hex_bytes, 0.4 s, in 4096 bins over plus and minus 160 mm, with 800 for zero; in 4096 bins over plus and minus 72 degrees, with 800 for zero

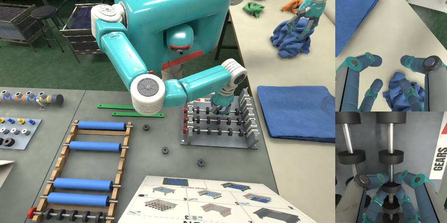R 198 604 414, -1 100 -1, 76 2 65, 14, tips 0 -14 124, 14 0 123, 0 14 124, -14 0 123. L 535 417 679, 0 100 -1, -100 0 10, 42, tips 0 27 123, 27 0 123, 0 -28 123, -27 0 123. Base. Camera 1417, -3 83 56, 100 3 0

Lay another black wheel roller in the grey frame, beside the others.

80D7CC5FE800800800BE280077B7FB8968007FD80089B7FC771800801800800800800800800AB9800800800800800800800800800800800800800800800
